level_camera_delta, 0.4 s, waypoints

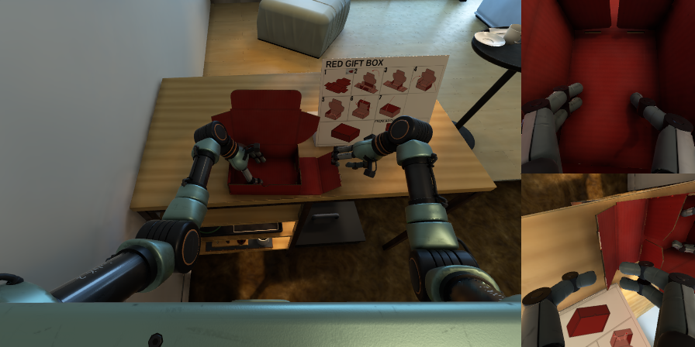R 260 634 446, -41 88 23, -90 -43 4, 29, tips 0 -24 129, 12 22 131, -12 22 131. L -4 691 455, 57 82 5, -1 7 -100, 68, tips 0 41 145, 12 -44 147, -12 -46 146. Base. Head 0 57. Camera 1532, 0 84 54, 100 0 0

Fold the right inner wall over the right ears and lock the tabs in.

R485542502514483507499t500500500i500500500m500500500 L499513496500500501504t500503501i500500500m500500501 B500500500
